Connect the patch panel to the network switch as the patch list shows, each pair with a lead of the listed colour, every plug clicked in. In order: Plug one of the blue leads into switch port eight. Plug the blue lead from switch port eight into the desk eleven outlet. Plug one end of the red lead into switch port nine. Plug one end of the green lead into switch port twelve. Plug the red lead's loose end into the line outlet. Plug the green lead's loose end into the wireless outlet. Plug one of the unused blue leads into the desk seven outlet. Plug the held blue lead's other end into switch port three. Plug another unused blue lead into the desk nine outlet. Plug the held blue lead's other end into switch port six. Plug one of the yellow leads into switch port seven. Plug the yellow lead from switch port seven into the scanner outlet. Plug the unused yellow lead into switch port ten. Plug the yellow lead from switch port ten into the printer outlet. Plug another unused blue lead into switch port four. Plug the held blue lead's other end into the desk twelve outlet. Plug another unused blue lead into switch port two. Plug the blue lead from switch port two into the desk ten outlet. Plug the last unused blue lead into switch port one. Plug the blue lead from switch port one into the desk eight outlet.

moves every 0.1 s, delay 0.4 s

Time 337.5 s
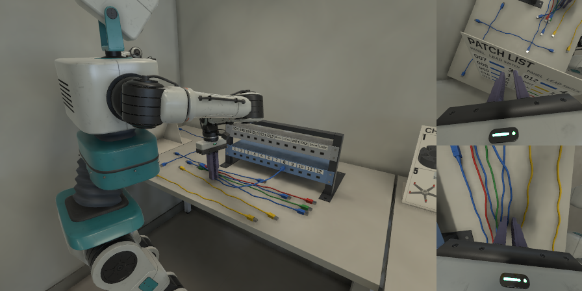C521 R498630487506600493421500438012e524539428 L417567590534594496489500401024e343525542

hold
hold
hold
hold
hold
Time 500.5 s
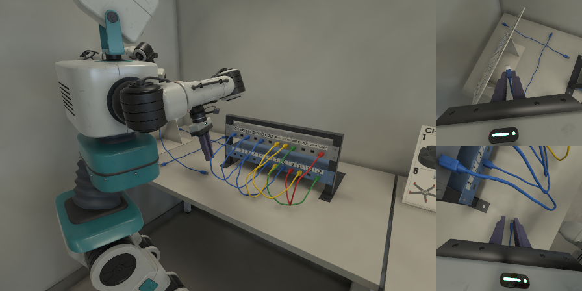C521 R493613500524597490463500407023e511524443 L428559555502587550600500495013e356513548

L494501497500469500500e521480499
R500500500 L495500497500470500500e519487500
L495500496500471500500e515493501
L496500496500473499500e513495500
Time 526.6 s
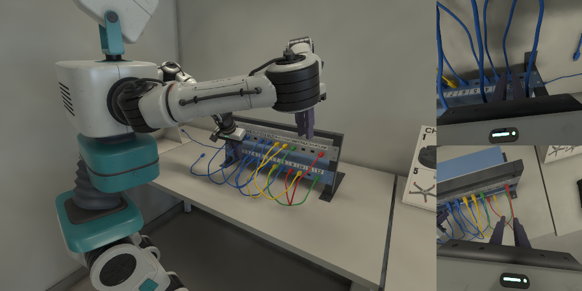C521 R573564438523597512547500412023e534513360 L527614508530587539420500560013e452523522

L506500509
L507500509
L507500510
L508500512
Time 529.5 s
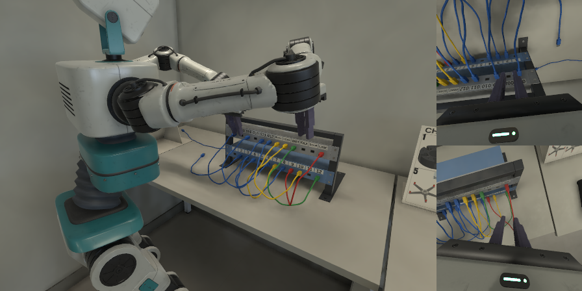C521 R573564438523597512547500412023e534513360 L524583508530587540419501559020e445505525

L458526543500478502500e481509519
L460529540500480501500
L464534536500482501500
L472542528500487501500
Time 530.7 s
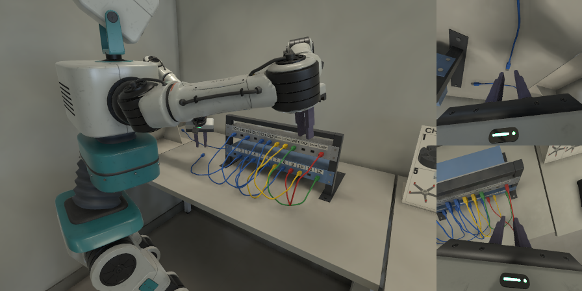C521 R573564438523597512547500412023e534513360 L481614542500587550400500500028e427518544

hold
L500507504500504500503
L500515508500508500500
L500522510500510500500
L500525511500510500500e487521509
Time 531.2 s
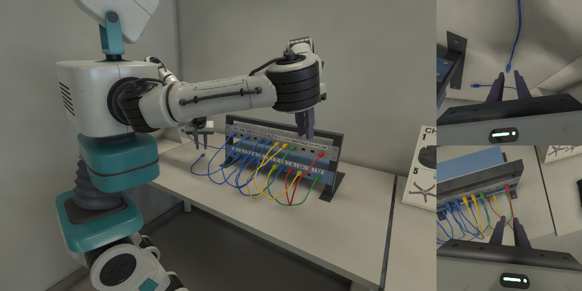C521 R573564438523597512547500412023e534513360 L481616542500587550400500501028e428518544

L500522509500507500496e488522508
L500518506e496514503
L501510503
hold
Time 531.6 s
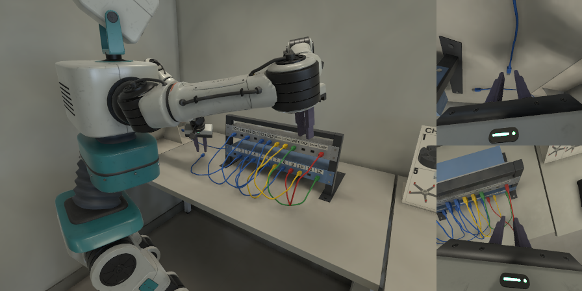C521 R573564438523597512548500412023e534513360 L481622545505587550401500511031e426521545

hold
L500500500500500500473
hold
hold
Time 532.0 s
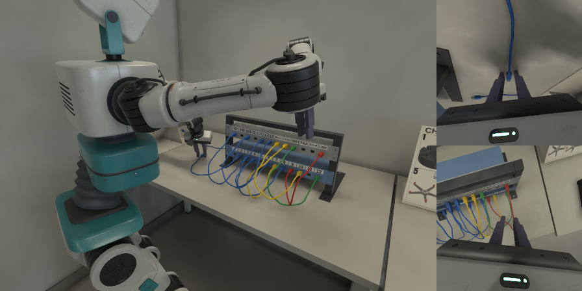C521 R573564438523597512547500412023e534513360 L481630548508587549401499517027e424528547

hold
hold
hold
L499486496
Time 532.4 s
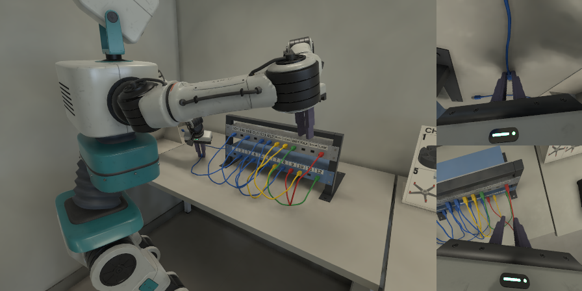C521 R573564438523597512547500412023e534513360 L482630548508587549401500517013e424528547

L497471492
L496456489500501500500
L496447486500503500500e487467503
L497444480499505500500e491464498
L500446475500506501500
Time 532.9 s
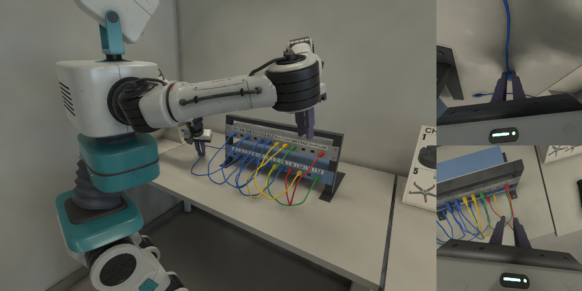C521 R573564438523597512548500412023e534513360 L481625547508587549401500517013e423527547

L504450469500507501500
L509454462500508501500
L514462455500508501500
L518470451500509500500e527480477
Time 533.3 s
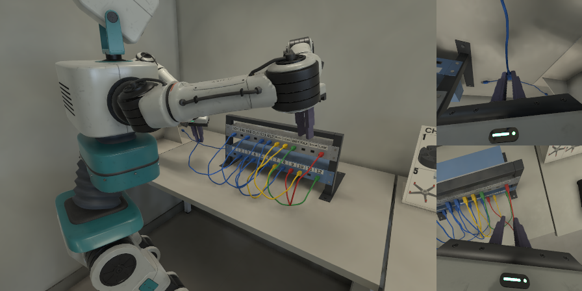C521 R573564438523597512547500412023e534513360 L480602539512587548403501523013e418514548

L524477450500509500500e532484473
L530482450500509500500e534490471
L536487452499509500500e535495468
L542492456499509500500
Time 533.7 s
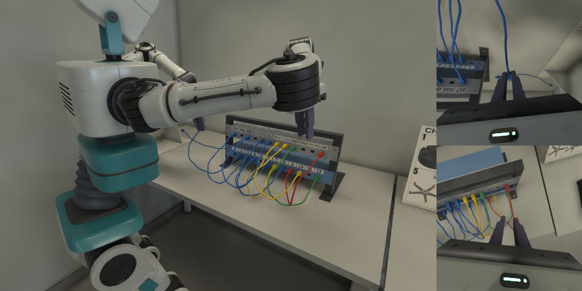C521 R573564438523597512547500412023e534513360 L484584521517587547406500535013e422503543

L547496460499509499500
L550500465500509499500
L554504475500508499500
L556510486500506498500
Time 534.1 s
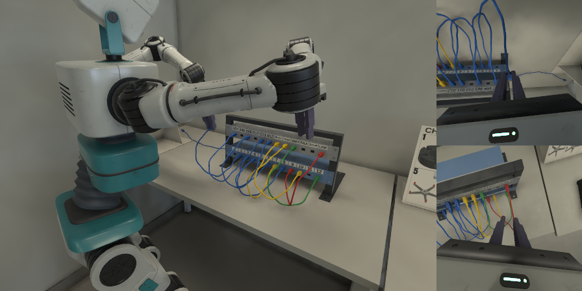C521 R573564438523597512547500412023e534513360 L498576500523587544412499547013e437498530

L549521502500505498500
L539530516
L528526522500502498500
L518516521
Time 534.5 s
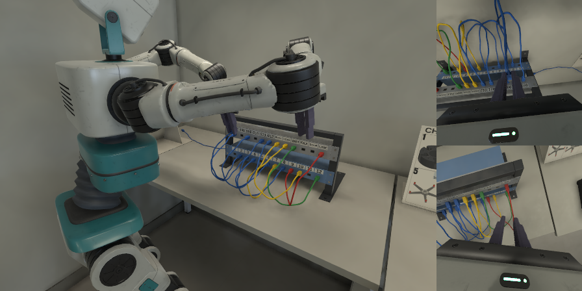C521 R573564438523597512547500412023e534513360 L521577486527587541418499557013e451502514

L509508514
L503503506
L500500502500500500500
hold
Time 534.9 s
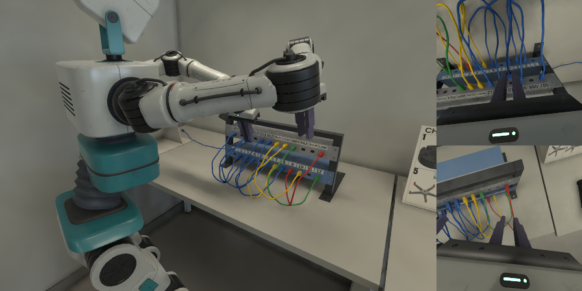C521 R573564438523597512547500412023e534513360 L536587491530587540420500560013e457512508

hold
hold
L501500501
L502501503
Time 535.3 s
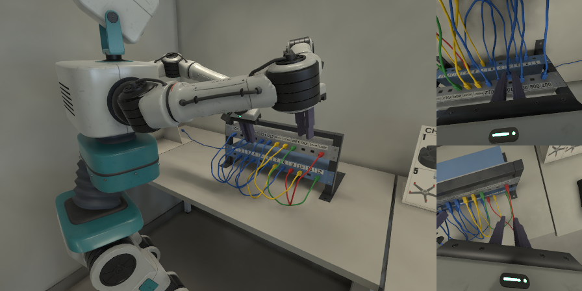C521 R573564438523597512548500412023e534513360 L537589494530587540420500560013e457513509

L503501504
L504500505
L504500505
L503500505
L503500505
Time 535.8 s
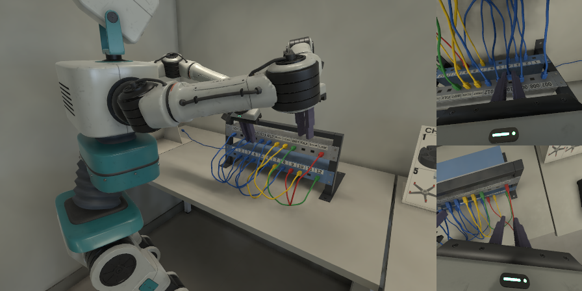C521 R573564438523597512547500412023e534513360 L538589495530587540420500560013e457513509

L504500505
L504500506
L504500506
L504500507
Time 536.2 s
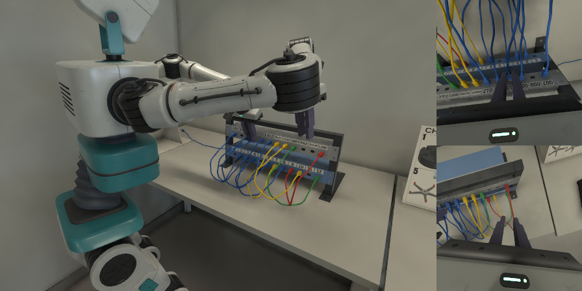C521 R573564438523597512547500412023e534513360 L539589497530587540420500560013e457514509

L505500508
L506500508
L506500509
L506500508
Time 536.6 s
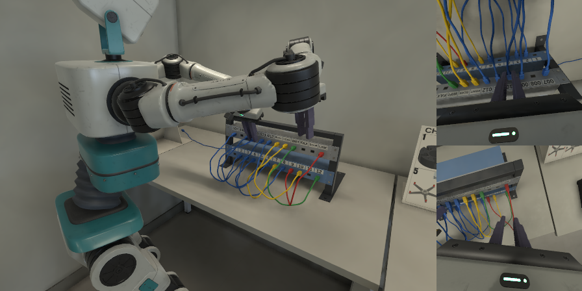C521 R573564438523597512547500412023e534513360 L540589498530587539420500560013e457515509

L506500509
L507500510
L507500511
L501501501500500500500
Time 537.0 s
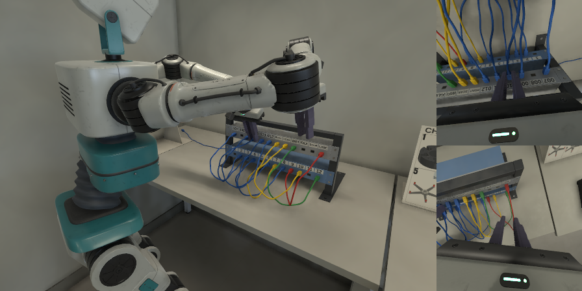C521 R573564438523597512547500412023e534513360 L541589499529587539420500560013e458515509

L501501501501500499500
hold
hold
hold
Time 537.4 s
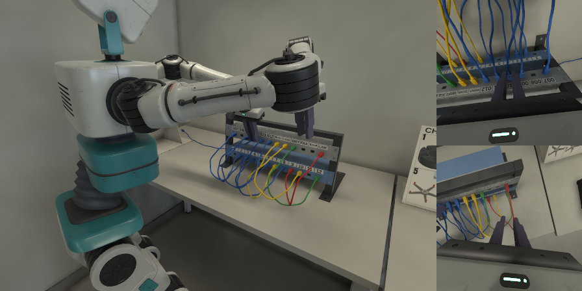C521 R573564438523597512547500412023e534513360 L541589499528588538420500560013e458515509

hold
L500500502501500499500
L500500501501500499515
L500500501500500499507
hold
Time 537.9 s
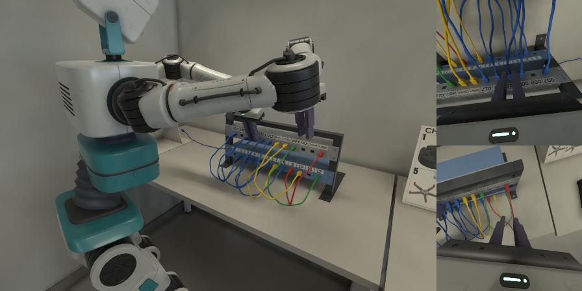C521 R573564438523597512547500412023e534513360 L541589499529587539420500560013e458515509

hold
L499498499
L495486498
L488475498499502501500
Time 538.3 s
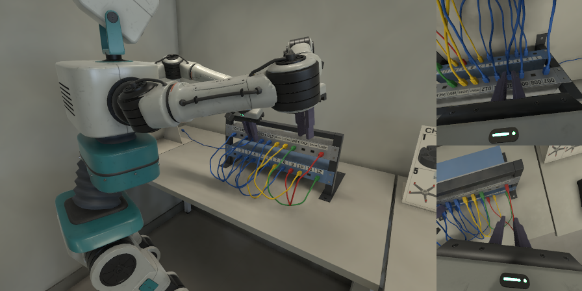C521 R573564438523597512547500412023e534513360 L541589499530587539420500561015e457515510

L469474502497508503500
L450479507495514505500
L440488514493518507500
L436498518492522510500
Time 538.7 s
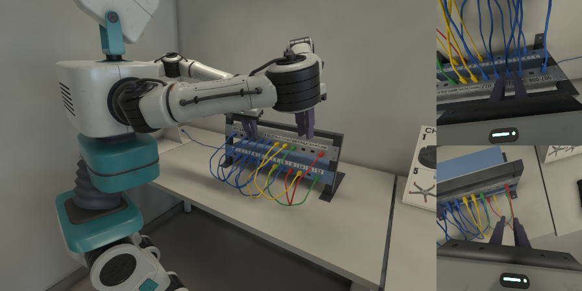C521 R573564438523597512547500412023e534513360 L539585498530587539421500561020e457513510

L435503521493524511500
L435504523493525512500
L434504525494524512500e440507532
L436505526496521511506
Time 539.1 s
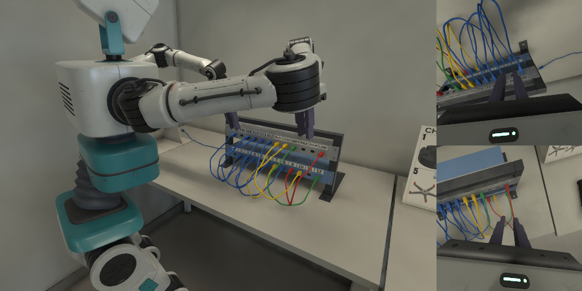C521 R573564438523597512548500412023e534513360 L518577503531592525437500577020e442505529

L455511534498517508500
L479519543499514505500
L506526548500510500500
L527530549501507494500
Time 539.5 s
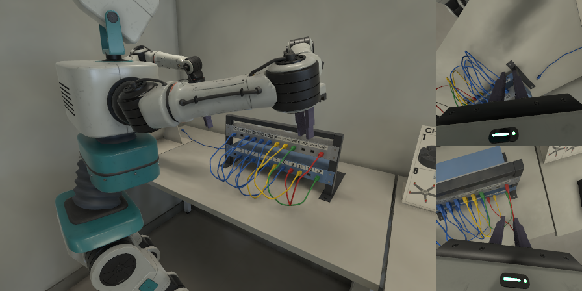C521 R573564438523597512548500412023e534513360 L489578514522597507468500595020e415507548

L536532549501507491500e504519502
L538533548501508489500
L539534548501508487500
L539534547501508486500
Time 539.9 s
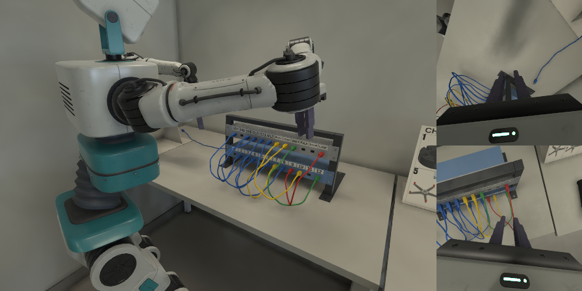C521 R573564438523597512548500412023e534513360 L485587532521598502487501599026e399515554

L538533545501507487500
L535531543501506489500
L528526534501504492500
L520519524501502494500
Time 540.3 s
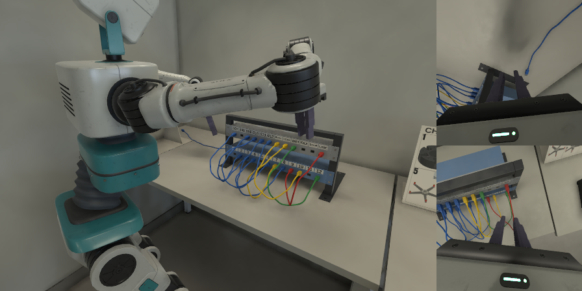C521 R573564438523597512547500412023e534513360 L501602554536593499500502600026e402525555

L512510513
hold
L502500500
L501500500500500500500
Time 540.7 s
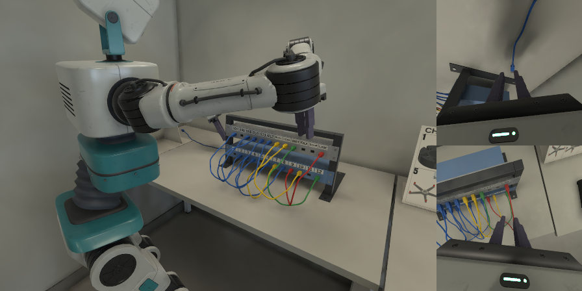C521 R573564438523597512547500412023e534513360 L514614570548588495508501600026e411538552

hold
hold
hold
hold
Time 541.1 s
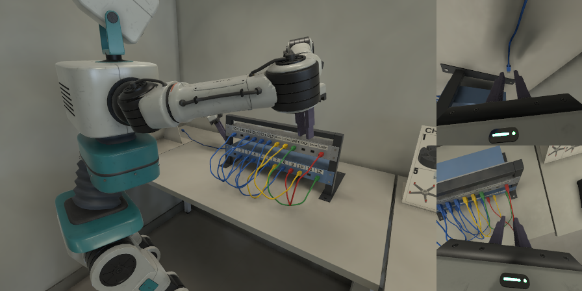C521 R573564438523597512547500412023e534513360 L516616572550587496508500600026e414540550

L504508499500501500503
L508516498500502500500
L511522497500503500500
L511524498500502500496
L509522498
L506518499
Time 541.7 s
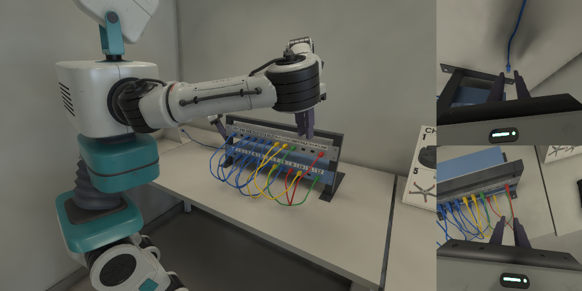C521 R573564438523597512547500412023e534513360 L517617572550587495509500600026e415541550

L503510500501500499506
hold
hold
L500501500500500500490
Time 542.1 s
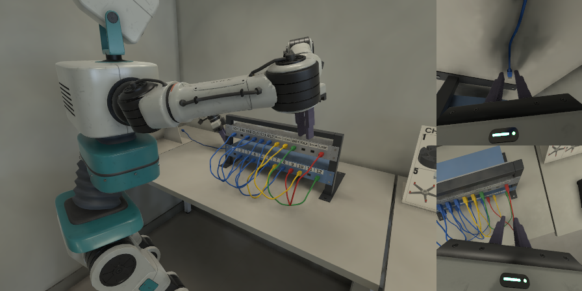C521 R573564438523597512547500412023e534513360 L521627571549587493512501599029e423548545

hold
L500501500500500500475
hold
hold
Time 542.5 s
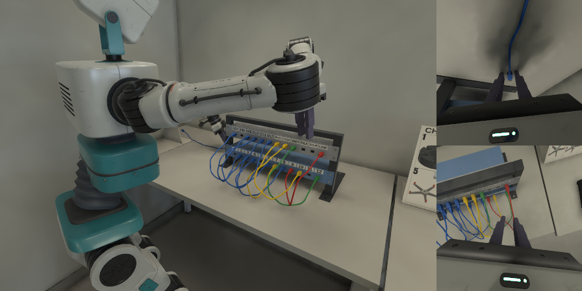C521 R573564438523597512548500412023e534513360 L522630571550586494512500599029e424549544

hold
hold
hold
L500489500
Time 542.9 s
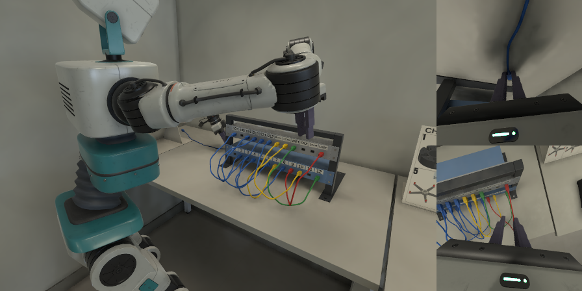C521 R573564438523597512547500412023e534513360 L522630571550586494512500599013e424549544

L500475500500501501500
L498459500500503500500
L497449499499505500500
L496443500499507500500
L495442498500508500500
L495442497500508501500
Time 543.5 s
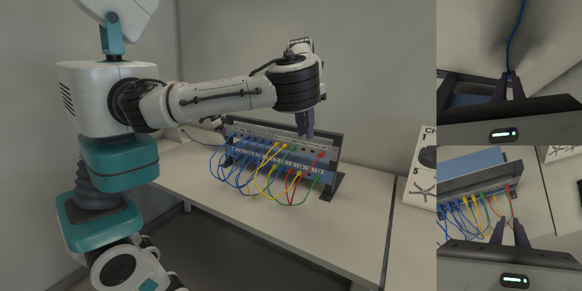C521 R573564438523597512547500412023e534513360 L522622571549587494513500599014e423546545

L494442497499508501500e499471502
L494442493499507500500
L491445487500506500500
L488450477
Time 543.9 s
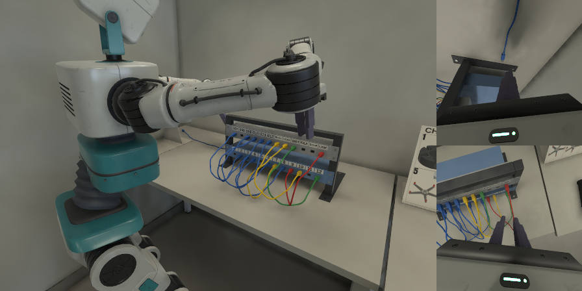C521 R573564438523597512547500412023e534513360 L520597570549586489523499597000e418535549

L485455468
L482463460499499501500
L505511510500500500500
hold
